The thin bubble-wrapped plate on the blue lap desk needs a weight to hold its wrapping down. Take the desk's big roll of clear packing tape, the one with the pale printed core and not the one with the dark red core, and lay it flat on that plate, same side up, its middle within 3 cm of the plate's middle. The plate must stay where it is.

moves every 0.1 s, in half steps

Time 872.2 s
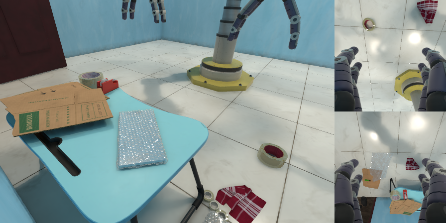C531 R469516524500600500581500441202t529383735i529616735m471616735r471384735e447468634 L600527444500600500419500558202t529617735i529383735m471383735r471617735e706489470

hold
R500502500 L500504500
R500510500e498508499 L500510500e500510500
R500522500e496518499 L500520500e501520498
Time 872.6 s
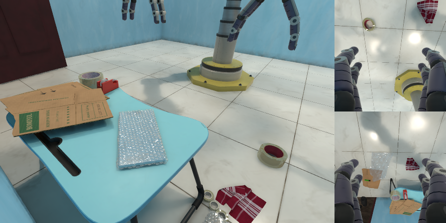C531 R469517524500600500581500441202t529383735i529616735m471616735r471384735e447469634 L600528444500600500419500558202t529617735i529383735m471383735r471617735e706489470

R502532501e494528498 L500530500e501530496
R500536500e494536498 L502536501e500536494
R500542500e494542498 L502542501e500540494
R499552502501500498500e494548500 L500552500e501546496
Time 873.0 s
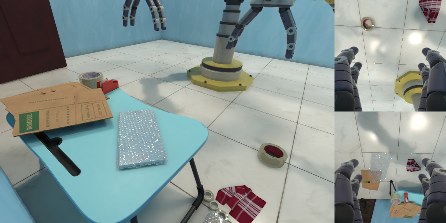C531 R470527524500600500581500441202t530383735i529616735m471616735r471384735e446476634 L601538444500600500419500558202t529617735i529383735m471383735r471617735e707497469

R499556502e494550500 L499556502e501546496
R500550500e494548498 L499550502e502544494
R500544500e493548495 L500544500503500499500e500542494
R500542500e493546495 L501542498e499542491
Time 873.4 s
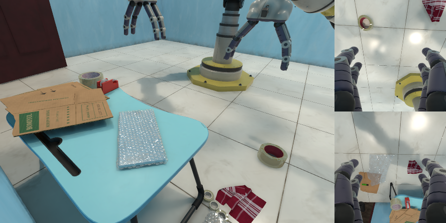C531 R470538524501600501581500441202t529383735i529616735m471616735r471384735e444488633 L600549444501600501419500558202t529617735i529383735m471383735r471617735e707507468

R500540500e493544495 L500540500500500500500e501542492
R500544500e493548495 L501544503e502544494
R500546500e494548493 L502544501e503542493
R500542500e494548493 L501542498e501540492
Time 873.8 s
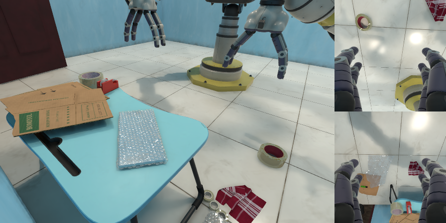C531 R470547524501600500581500441202t529383735i529616735m471616735r471384735e443498633 L601558445500600500419500558202t529617735i529383735m471383735r471617735e708516467

R500540500e494546493 L500542500e499542491
R500540500503500499500e492546493 L500540500e499542491
R500542500e492548493 L500540500e499542491
R502548501e493552495 L500546500e501542492
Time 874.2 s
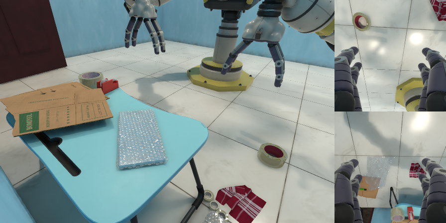C531 R470557524501600501581500441202t530383735i529616735m471616735r471384735e441508632 L601568445500600500419500558202t529617735i529383735m471383735r471617735e708526465

R500544500500500500500e493550495 L500544500e499542491
R501538498e491548495 L500542500e500540489
R500540500e492548493 L500540500e500540489
R500542500e492550493 L500540500e500542489
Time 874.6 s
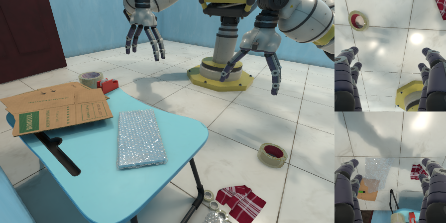C531 R470565524501600501581500441202t529383735i529616735m471616735r471384735e439519631 L601576445501600500419500558202t529617735i529383735m471383735r471617735e708535463

R500542500e492550493 L500542500e500542489
R500544500e492552493 L502546501503500499500e500544489
R500544500e492552493 L500542500e500542489
R500538500e492548493 L500538500e500540489
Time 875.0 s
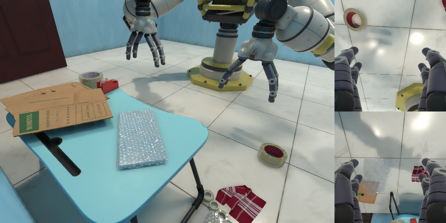C531 R470574524501600501581500441202t529383735i529616735m471616735r471384735e437530630 L601585445501600501419500558202t529617735i529383735m471383735r471617735e708544460

R500538500e492548493 L500538500500500500500e500540489
R500538500e492548493 L498538499e500540489
R498536499e493548491 L499538497e500540489
R498536499e491548490 L501536498e501538487
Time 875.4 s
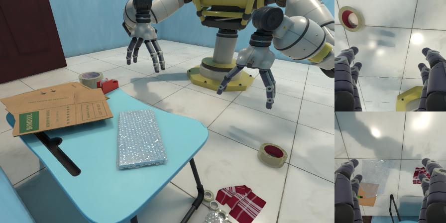C531 R470583524501600501581500441202t529383735i529616735m471616735r471384735e436541628 L601594444501600501419500558202t529617735i529383735m471383735r471617735e709553458

R500530500500500500500e489546489 L500528500500500500500e499538487
R499518497e489536489 L498518499e497532486
R499508497e493518491 L498510499e497518490
R498500499500500500500 L497502497499500502500e499506497
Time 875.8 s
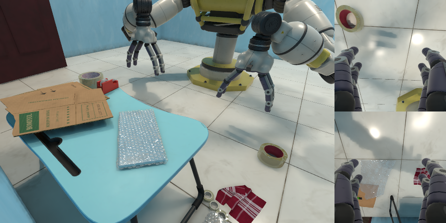C531 R469586524500600500581500441202t529383735i529616735m471616735r471384735e434548626 L600597444500600500419500558202t529617735i529383735m471383735r471617735e708559455

R500500500 L499500497
hold
hold
hold
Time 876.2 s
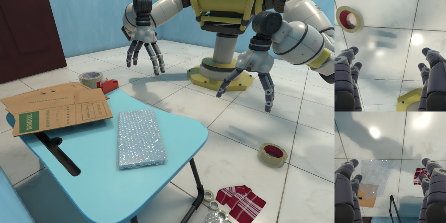C531 R469586524500600500581500441202t530383735i529616735m471616735r471384735e433548626 L600597444500600500419500558202t529617735i529383735m471383735r471617735e708559455

L483492500500502500500t500495500i500505500m500505500r500495500e491484486
L464484499497504503500t500488500i500512500m500512500r500488500e482464469
L442472499496506505500t500489500i500512500m500512500r500488500e472442455
L427466500497508507500t500491500i500511500m500511500r500489500e461432451
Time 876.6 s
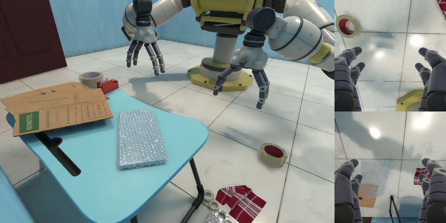C531 R469586524500600500581500441202t529383735i529616735m471616735r471384735e433548626 L593594444498600498420500560186t529606735i529395735m471395735r471605735e704552449

L415456497496510509500t500494500i500511500m500511500r500489500e444452461
L405452497496510511500t500495500i500511500m500511500r500489500e428478476
L402454499495510513500t500494500i500511500m500511500r500489500e423488483
L401452496493512512500t500493500i500511500m500511500r500489500e435458473
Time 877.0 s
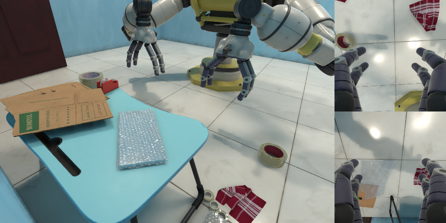C531 R469586524500600501581500441202t529383735i529616735m471616735r471384735e434548626 L570583443492599494426498567161t529597735i529410735m471410735r471590735e688545443

L400452498493512512500t500492500i500511500m500511500r500489500e445428464
L403450497493510512500t500492500i500511500m500511500r500489500e442440471
L401450496494510515500t500491500i500511500m500511500r500489500e434468487
L403454497494512515500t500491500i500511500m500511500r500489500e433484496
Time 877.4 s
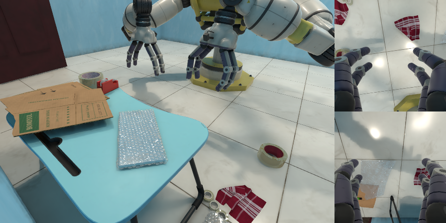C531 R469587524501600501581500441202t529383735i529616735m471616735r471384735e434548626 L548572442485598491432496573136t529585735i529423735m471423735r471576735e672533437

L401450496492512514500t500491500i500505500m500505500r500495500e432482499
L403452497493510512500t500491500i500504500m500504500r500496500e431480501
L400454498493510512500t500490500e430480503
L402452499492510514500t500500499i500505500m500505500r500495500e434478505
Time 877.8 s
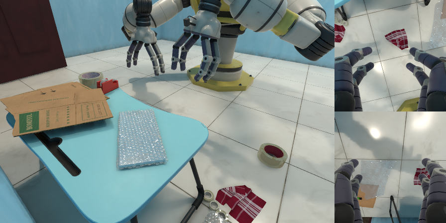C531 R469586524500600501581500441202t529383735i529616735m471616735r471384735e434548626 L526562442477597488439495579119t529573735i529429735m471429735r471571735e655528437

L400450498491510513500t500493500i500517499m500517499r500483499
L403452497491510513500t500498500i500503500m500503500r500497500
L400456498492510514500t500497500i500495500m500495500r500505500
L398458497492510514500
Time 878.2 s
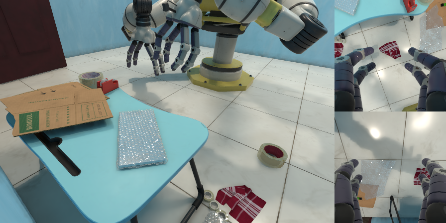C531 R469586524500600501581500441202t529383735i529616735m471616735r471384735e434548626 L507552441471595487444495583111t529571735i529434735m471434735r471566735e638521440

L399460495491510513500i500495500m500495500e441472514
L396466496490510515500e442472516
L394472496490510515500e443480521
L390478496490510515500e439484526
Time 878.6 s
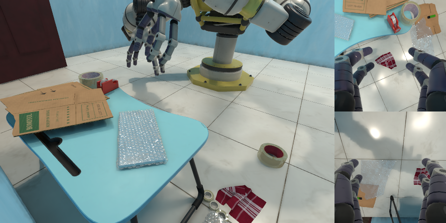C531 R469586524500600501581500441202t529383735i529616735m471616735r471384735e434548626 L481544440463591485453495588116t529571735i529430735m471430735r471571735e622514444

L390486496491510513500e440488528
L390490496490510515500e444490530
L390494496490510515500e445492532
L392496497490510515500e446492535
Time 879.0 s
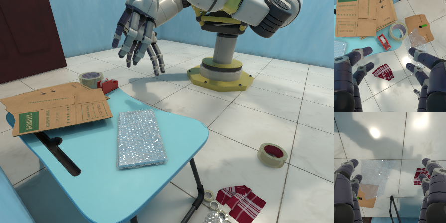C531 R469586524500600501581500441202t529383735i529616735m471616735r471384735e433548626 L456542439456588484461497592116t529571735i529430735m471430735r471571735e606509452

L390500496490510515500e446492539
L391504494489510517500e445492543
L391506494489508517500e445494547
L393512495490508515500e443492553
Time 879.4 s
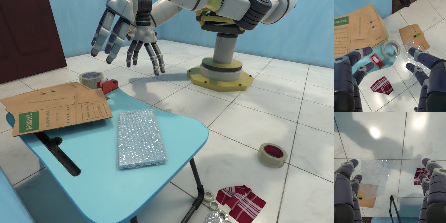C531 R469586524500600501581500441202t529383735i529616735m471616735r471384735e434548626 L432542438448584485469498595116t529571735i529430735m471430735r471571735e591503464

L405522496491506513500
L425524495491504513500
L446518496
L463522496
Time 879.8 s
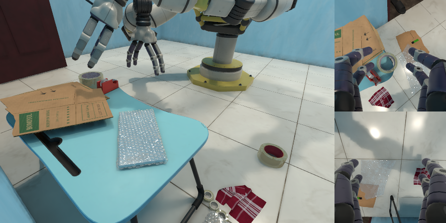C531 R469586524500600500581500441202t529383735i529616735m471616735r471384735e434548626 L418546438444582485473499596116t529571735i529430735m471430735r471571735e578499477

L482514497
L494506498
hold
hold
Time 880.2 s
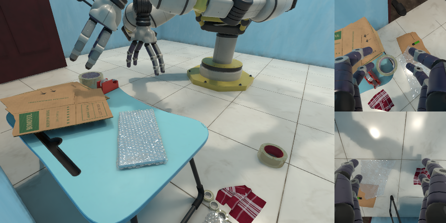C531 R469586524500600500581500441202t529383735i529616735m471616735r471384735e433548626 L416548438443580483472500596116t529571735i529430735m471430735r471571735e577500478

hold
hold
L499512487t500497500i500504500m500504500r500496500
L499528476t500489499i500515499m500515499r500485499
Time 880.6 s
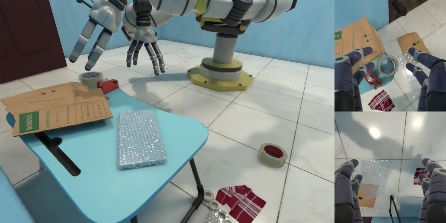C531 R469586524500600500581500441202t529383735i529616735m471616735r471384735e433548626 L415550436443580483472500596112t529570734i529432735m471432735r471569735e577501478

L500546478t500496500i500505500m500505500r500495500
L498554489t500487499i500517498m500517498r500483498
L497550497t500503500i500494500m500494500r500506500
L500540500
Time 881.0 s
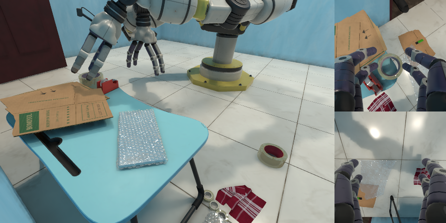C531 R469586524500600500581500441202t530383735i529616735m471616735r471384735e433548626 L415561434443580483472500596096t529562734i529440734m471440734r471560734e576505480

L500528500t500507501
L500522500
L499516502
L500510500
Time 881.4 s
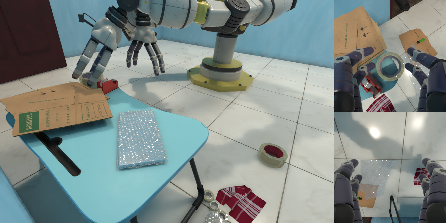C531 R469586524500600500581500441202t530383735i529616735m471616735r471384735e433548626 L415565434442580483472500596107t529567735i529434734m471434734r471567734e577508480

hold
hold
Lt500494500i500506501m500506501r500494501
Lt500498499i500504500m500504500r500496500
Lt500490499i500515499m500515499r500485499
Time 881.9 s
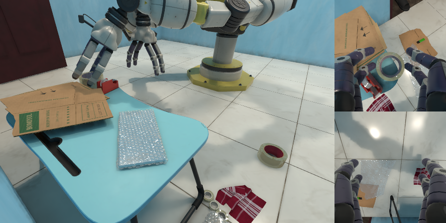C531 R469586524501600500581500441202t530383735i529616735m471616735r471384735e433548626 L415565433442580483472500596100t529563735i529437735m471437735r471563735e577508481

Lt500495500i500505500m500505500r500499500
Li500504500m500499500r500501500
Lt500496499i500506499m500509499r500490499
Lt500488498i500519497m500522497r500477497
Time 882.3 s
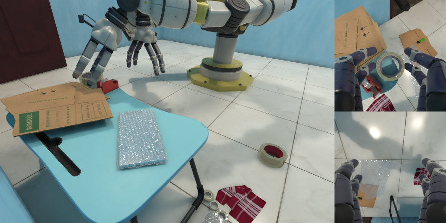C531 R469586524501600500581500441202t529383735i529616735m471616735r471384735e433548626 L415565433442580483472500596086t529557734i529445734m471439734r471562734e577508481

Lt500480496i500529494m500533494r500466494
Lt500503501i500493501m500505500r500495500
Li500482503r500495500
Lm500506500r500494500
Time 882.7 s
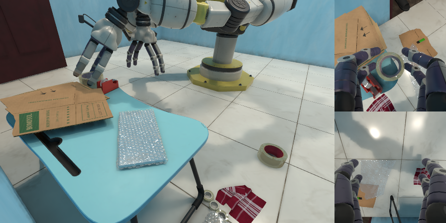C531 R469586524501600500581500441202t530383735i529616735m471616735r471384735e433548626 L415565433442580483472500596066t529548733i529457732m471439735r471561735e577508481

Lt500504501m500507500r500492500
Lm500508500r500491500
L500500500i500500501m500503500r500497500
L500494500t500493499i500509499m500510499r500490499
L500486500t500485497i500521496m500522496r500478496
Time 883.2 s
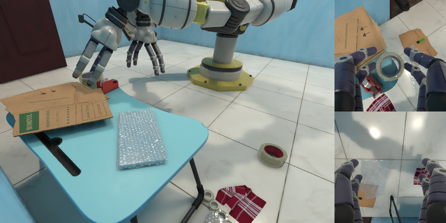C531 R469586524501600500581500441202t530383735i529616735m471616735r471384735e433548626 L415565433442580483472500596084t529555734i529446735m471439735r471561735e577508480

L500476500t500478495i500532493m500535493r500466493
L500472500i500523494m500533493r500467493
L500484500t500512503i500483504m500508500r500492500
Lm500509500r500491500
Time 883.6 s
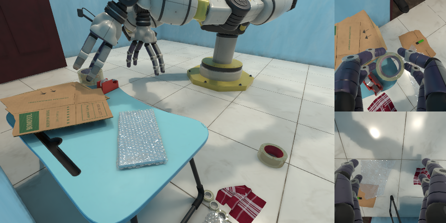C531 R469586524501600500581500441202t530383735i529616735m471616735r471384735e433548626 L415560433442580483472500596043t529538731i529469730m471440735r471560735e577506480

L500500500m500511500r500489500
Lm500513499r500487499
L500494500m500515498r500486499
L500482500m500516498r500484498e504486495
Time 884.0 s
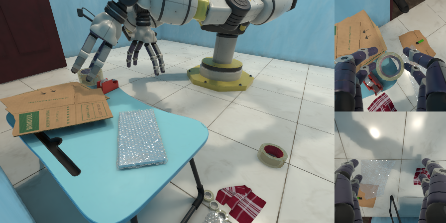C531 R469586524500600500581500441202t529383735i529616735m471616735r471384735e433548626 L415560433442580483472500596080t529553735i529447735m471439736r471561735e577506480

L502464501m500518498r500483498e504478491
L507440492m500519498r500481498e504468489
L514430482m500520497r500480497e506462490
L532438457502494501500m500521497r500479497
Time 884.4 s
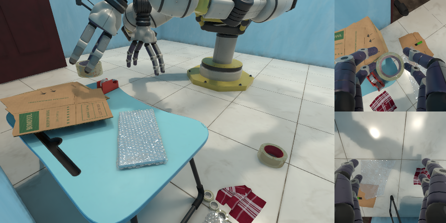C531 R469586524501600500581500441202t530383735i529616735m471616735r471384735e433548626 L417549432442580482471501596080t529553735i529447735m471440735r471561735e578500477

L548452437502490501500m500523496r500477497
L555480425503490499500m500524496r500476496
L560496418501490498500m500525496r500475496
L560502418500488500500m500526495r500473495e545508455
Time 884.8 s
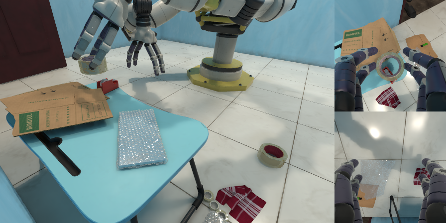C531 R469586524501600500581500441202t530383735i529616735m471616735r471384735e433549626 L428542416444580478464500593080t529553735i529447735m471440735r471560735e586499468

L562504417500486500500m500528495r500472495e548506454
L562504417500488500500m500529495r500471495e543506461
L561504421501490498500m500530494r500470494e538504469
L561502419501488498500m500531494r500468494e539502472
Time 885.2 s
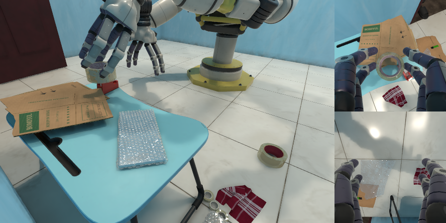C531 R469586524501600500581500441202t529383735i529616735m471616735r471384735e433548626 L440543400446580473456500590080t529553735i529447735m471440735r471560735e596501459

L559502420500488500500m500532493r500467494e537500471
L560502418500488500500m500534493r500466493
L561500419500488500500m500535492r500465493
L560500422500488500500m500536492r500464492
